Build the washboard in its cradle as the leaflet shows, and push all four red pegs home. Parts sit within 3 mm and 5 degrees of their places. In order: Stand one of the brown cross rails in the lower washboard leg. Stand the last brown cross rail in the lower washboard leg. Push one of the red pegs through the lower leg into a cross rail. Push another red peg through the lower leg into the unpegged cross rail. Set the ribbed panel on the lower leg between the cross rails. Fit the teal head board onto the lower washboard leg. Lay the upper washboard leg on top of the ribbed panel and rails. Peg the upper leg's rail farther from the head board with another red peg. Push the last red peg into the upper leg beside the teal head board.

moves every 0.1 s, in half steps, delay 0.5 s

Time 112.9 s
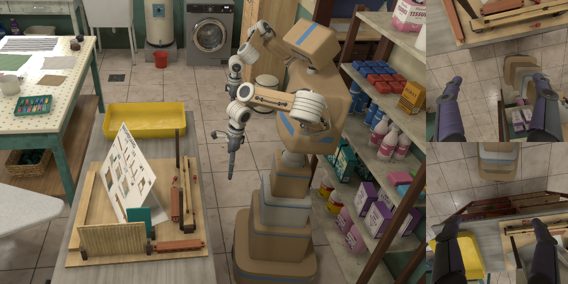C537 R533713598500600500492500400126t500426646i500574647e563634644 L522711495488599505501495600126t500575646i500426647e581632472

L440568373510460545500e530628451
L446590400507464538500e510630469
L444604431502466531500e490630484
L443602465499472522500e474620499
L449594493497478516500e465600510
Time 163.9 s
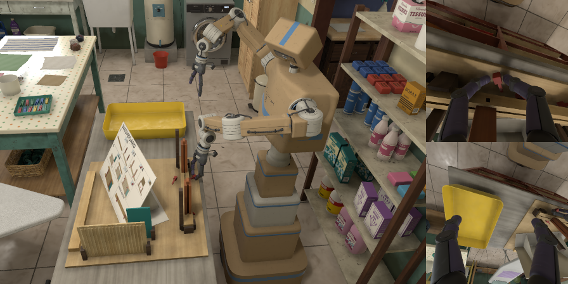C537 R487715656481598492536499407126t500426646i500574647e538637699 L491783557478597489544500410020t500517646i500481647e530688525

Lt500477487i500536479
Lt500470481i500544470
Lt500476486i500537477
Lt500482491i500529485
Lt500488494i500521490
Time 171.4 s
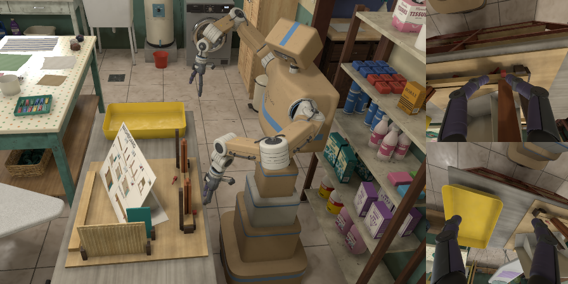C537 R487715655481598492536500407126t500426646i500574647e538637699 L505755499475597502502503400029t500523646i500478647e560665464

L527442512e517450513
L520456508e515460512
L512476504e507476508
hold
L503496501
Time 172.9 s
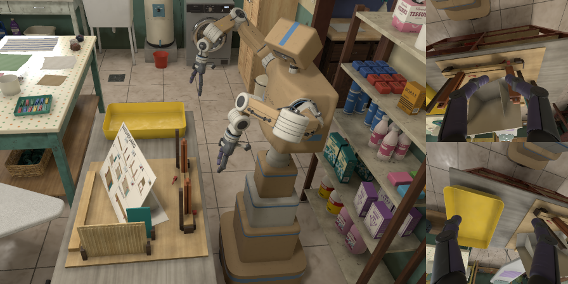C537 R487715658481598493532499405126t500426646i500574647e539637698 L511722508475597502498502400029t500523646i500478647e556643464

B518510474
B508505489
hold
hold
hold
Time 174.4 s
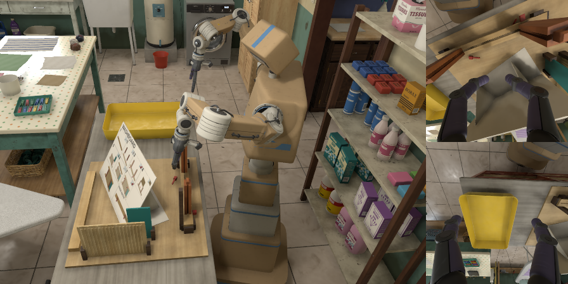C537 R482715668480598498511500401126t500426646i500574647e543637696 L470734520487599506484504401029t500523646i500478647e502648474

L477570531496484482500
R504496499 L483552523497488486500
L489538517497492491500
L494518508499496496500
L501504502
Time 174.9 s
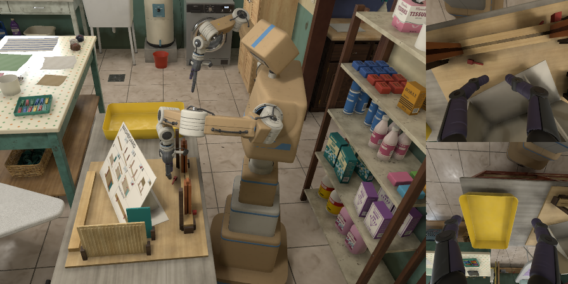C537 R482715668480598498511500401126t500426646i500574647e543637696 L462760532510599503501503400029t500523646i500478647e488664496

hold
hold
hold
hold
L501498497
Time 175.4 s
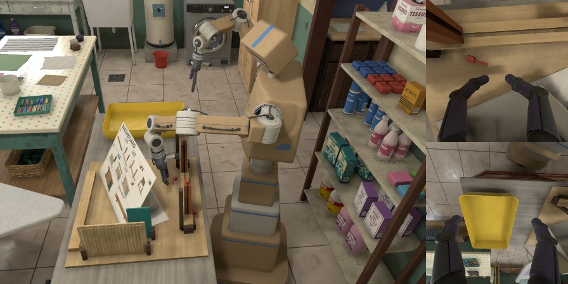C537 R482715668480598497511500401126t500426646i500574647e543637696 L458771536520598502510500400029t500523646i500478647e486673509

hold
L503498497
hold
hold
hold
L508520499
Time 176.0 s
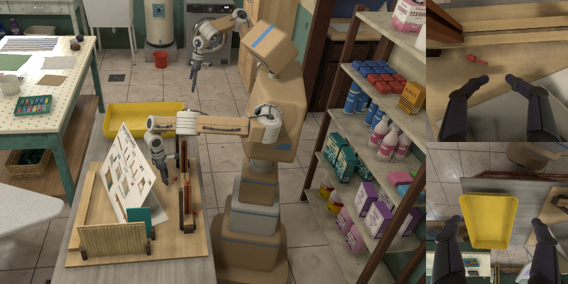C537 R482715668480598497511500401126t500426646i500574647e543637696 L458771536519598502509500400029t500523646i500478647e486673509

L513542500
L513548500
L509540501
L511528502e501534508
L515516505e504528501
L520508508e504514499
L524500513
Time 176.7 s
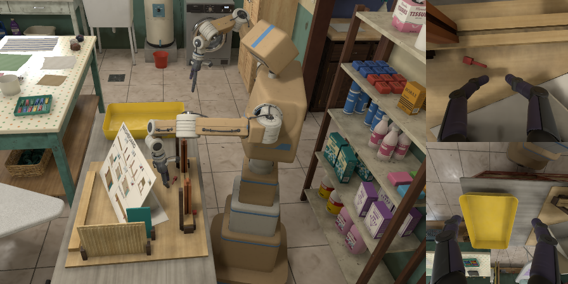C537 R482715668480598497511500401126t500426646i500574647e543637696 L460778536520598502510500400029t500523646i500478647e486678509

L524498515
L524496513
L525498512
L524496513
L524498515
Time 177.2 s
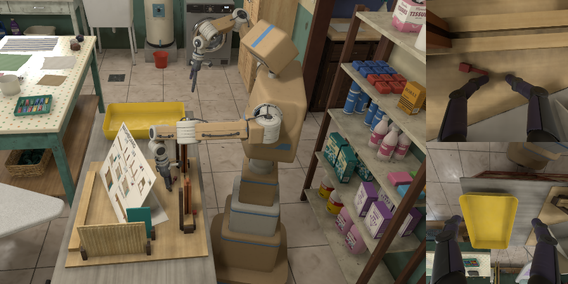C537 R482715668480598497511500401126t500426646i500574647e543637696 L463783539519598502509500400029t500523646i500478647e486683509

L521494512
L512476504
L499454498
L494450496
L496458495
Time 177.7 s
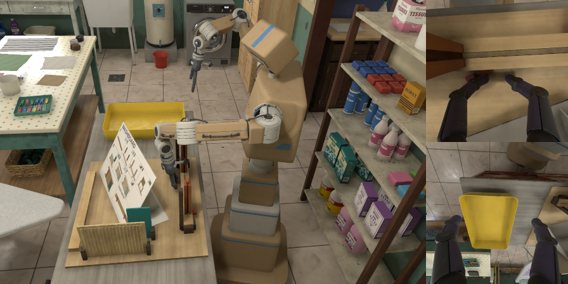C537 R482715668480598497511500401126t500426646i500574647e543637696 L469783543519598502510500400029t500523646i500478647e486683508

L499474496
hold
hold
L497494497503514501500
L490488497506530504500
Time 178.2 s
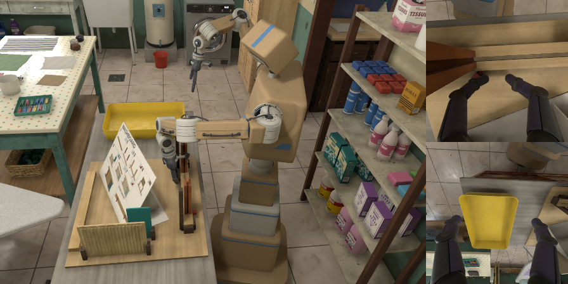C537 R482715668480598497511500401126t500426646i500574647e543637696 L469775543519598502510500400029t500523646i500478647e486678506

L485484499508544506500
L482484498509554507500
L480484497510560509500
L480482497512564509500
L480482497512564509500e503474508
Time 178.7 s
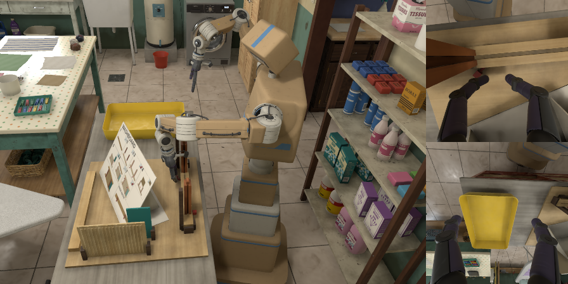C537 R482715668480598497511500401126t500426646i500574647e543637696 L467772543518598502499502400029t500523646i500478647e486675506

L482484496510564509500e503482508
L482484498508566510500e501488502
L483484500507566508500e499498504
L485486499507566508500e499496498
L487488498508566510500
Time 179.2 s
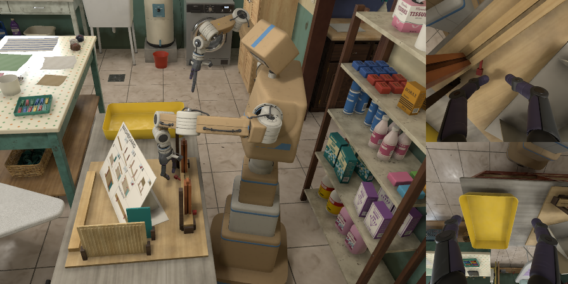C537 R482715668480598497511500401126t500426646i500574647e543637696 L461768543512599503447509416029t500523646i500478647e486670506

L491490499508564510500
L494490500507566508500e501496496
L496492499505568509500e500502500
L498494501505568509500e499508498
L499496504505566509500
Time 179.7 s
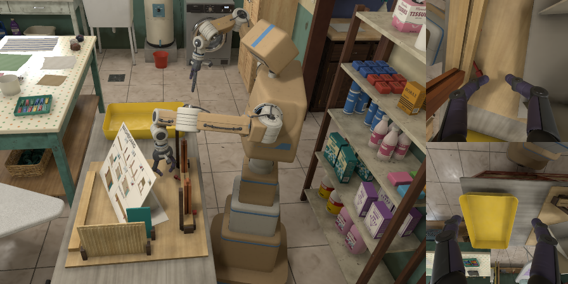C537 R482715668480598497511500401126t500426646i500574647e543637696 L456765543506600504408507462029t500523646i500478647e487667506

L504498505505564507500
L506498506502566506500e499506509
L510500509501566502500
L512504511500566500500e498514524
L513504512500566500500
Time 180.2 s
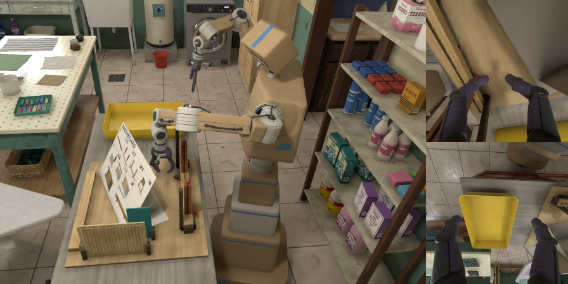C537 R482715668480598497511500401126t500426646i500574647e543637696 L454764544502600507403500523029t500523646i500478647e487666504

L516504516499566498500
L517504517498566494500e498510541
L519506519499568492500e499518545
L521508518499566490500e500520549
L522508520500566489500e507520557
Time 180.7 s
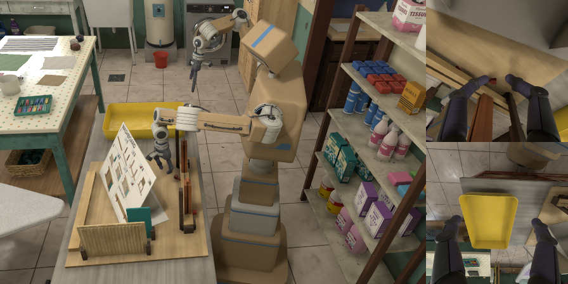C537 R482715668480598497511500401126t500426646i500574647e543637696 L456765547505600506433499574029t500523646i500478647e486667507

L524508521502564487500e509524561
L523508517500558487500e513528561
L520508514500548489500
L517506511500536489500
L510500509500526494500
